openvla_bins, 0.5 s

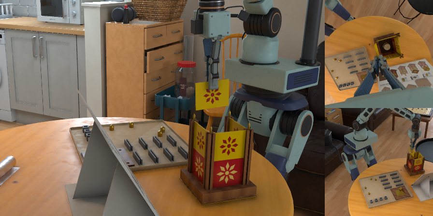R 129 -69 1114, 4 95 31, 32 28 -91, 2. Base. Camera 535, 2 -96 -29

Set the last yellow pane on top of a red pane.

127 146 133 128 128 128 0 128 128 128
